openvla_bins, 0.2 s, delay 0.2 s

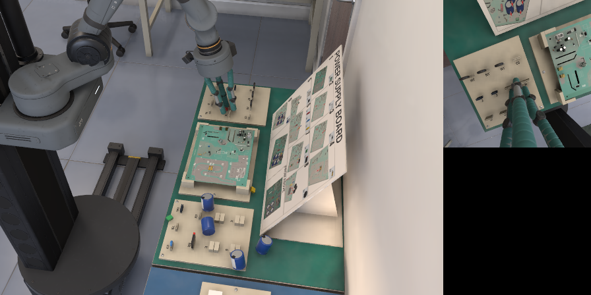R 16 -121 1414, 23 71 67, 22 63 -75, 21. Base. Camera 1775, 0 -68 -73

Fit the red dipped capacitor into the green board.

128 128 128 128 128 128 25 128 128 128
